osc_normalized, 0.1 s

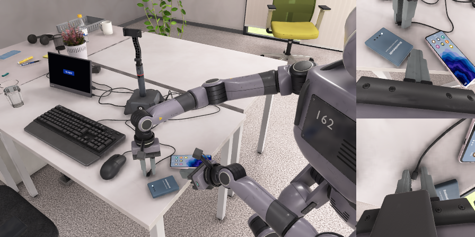R 582 -324 18, 1 11 -99, -99 17 1, 22. L 477 -232 53, 43 -73 -53, -86 -50 0, 0. Camera 692 398 752, -25 -78 -58, -95 33 -3

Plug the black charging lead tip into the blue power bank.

[0.003, -0.003, 0.002, -0.104, 0.013, -0.001, 0.54, 0.000, 0.000, 0.000, 0.000, 0.000, 0.000, 1.00]
